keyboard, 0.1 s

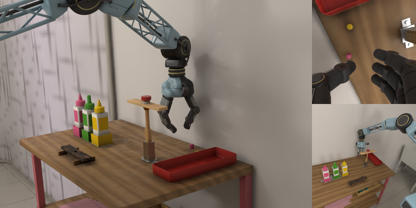R 63 414 1588, 0 100 -1, -98 0 -20, 33, tips 0 -29 176, 30 27 178, 0 27 178, -30 28 178. Camera 516, -1 21 98, 100 5 0

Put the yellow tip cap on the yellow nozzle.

> d13 f7 s16 e1
